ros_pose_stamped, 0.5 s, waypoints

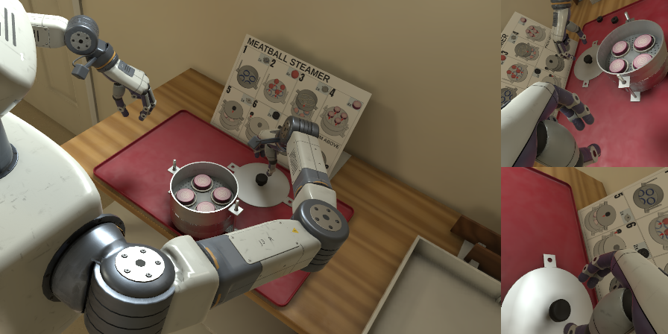R 687 -59 93, 0 0 -100, 57 82 0, 55, tips 15 12 124, 24 82 125, 6 82 125, -10 40 66, -22 39 60. L 501 235 206, 0 0 -100, -58 82 0, 25, tips 15 -27 125, 24 -67 126, 6 -67 125, -10 -40 66, -21 -39 59. Base. Camera -104 -451 952, 62 34 -71, 58 -80 12
right_pose: {position: {x: 0.6873, y: -0.0591, z: 0.0934}, orientation: {x: 0.297, y: 0.955, z: 0.002, w: 0.002}}
right_gripper: {position: 0.0553}
right_thumb: {thumb_x: 0.0152, thumb_y: 0.0117, thumb_z: 0.1241}
right_index: {index_x: 0.0239, index_y: 0.0821, index_z: 0.1253}
right_middle: {middle_x: 0.0065, middle_y: 0.0819, middle_z: 0.1252}
right_ring: {ring_x: -0.0096, ring_y: 0.0399, ring_z: 0.0657}
right_little: {little_x: -0.0217, little_y: 0.0390, little_z: 0.0599}
left_pose: {position: {x: 0.5008, y: 0.2351, z: 0.2062}, orientation: {x: -0.302, y: 0.953, z: 0.001, w: 0.001}}
left_gripper: {position: 0.0250}
left_thumb: {thumb_x: 0.0153, thumb_y: -0.0267, thumb_z: 0.1245}
left_index: {index_x: 0.0236, index_y: -0.0666, index_z: 0.1256}
left_middle: {middle_x: 0.0061, middle_y: -0.0668, middle_z: 0.1253}
left_ring: {ring_x: -0.0102, ring_y: -0.0404, ring_z: 0.0662}
left_little: {little_x: -0.0213, little_y: -0.0387, little_z: 0.0595}
base: {forward: 0.0000, left: 0.0000, turn_left: 0.000}

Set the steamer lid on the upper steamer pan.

right_pose: {position: {x: 0.6874, y: -0.0591, z: 0.0481}, orientation: {x: 0.297, y: 0.955, z: 0.001, w: 0.001}}
right_gripper: {position: 0.0428}
right_thumb: {thumb_x: 0.0153, thumb_y: 0.0220, thumb_z: 0.1242}
right_index: {index_x: 0.0239, index_y: 0.0755, index_z: 0.1253}
right_middle: {middle_x: 0.0065, middle_y: 0.0763, middle_z: 0.1253}
right_ring: {ring_x: -0.0096, ring_y: 0.0399, ring_z: 0.0647}
right_little: {little_x: -0.0207, little_y: 0.0390, little_z: 0.0579}
left_pose: {position: {x: 0.5013, y: 0.2348, z: 0.2064}, orientation: {x: -0.300, y: 0.954, z: 0.000, w: 0.000}}
left_gripper: {position: 0.0251}
left_thumb: {thumb_x: 0.0150, thumb_y: -0.0259, thumb_z: 0.1246}
left_index: {index_x: 0.0236, index_y: -0.0670, index_z: 0.1255}
left_middle: {middle_x: 0.0067, middle_y: -0.0675, middle_z: 0.1256}
left_ring: {ring_x: -0.0103, ring_y: -0.0403, ring_z: 0.0655}
left_little: {little_x: -0.0210, little_y: -0.0388, little_z: 0.0595}
base: {forward: 0.0000, left: 0.0003, turn_left: 0.000}
